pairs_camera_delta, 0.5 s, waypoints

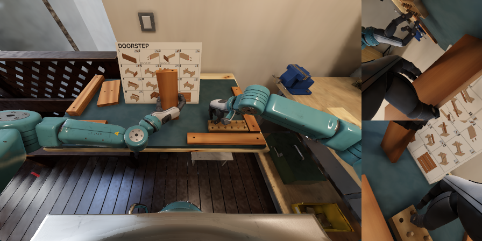R 152 -6 557, 0 62 78, -43 -71 56, 7, tips 15 31 125, 15 62 126, 7 43 75. L -48 -92 513, -8 -78 62, -100 7 -5, 68, tips 14 -5 125, 20 -88 125, 3 -89 125. Base. Head 0 52. Camera 509, 0 -62 -78

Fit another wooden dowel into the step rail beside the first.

R: position x=-3 y=+5 z=+15 rotation rx=+0.0 ry=+0.3 rz=+0.4 grip=+1 thumb thumb_x=+0 thumb_y=-1 thumb_z=+0 index index_x=+0 index_y=+0 index_z=+0 middle middle_x=+0 middle_y=+0 middle_z=+0 | L: position x=-1 y=+2 z=+2 rotation rx=-0.3 ry=+0.0 rz=-0.1 grip=-15 thumb thumb_x=+6 thumb_y=-45 thumb_z=-10 index index_x=+0 index_y=+31 index_z=-4 middle middle_x=+2 middle_y=+16 middle_z=-2 | head pan=+0.1 tilt=-0.1
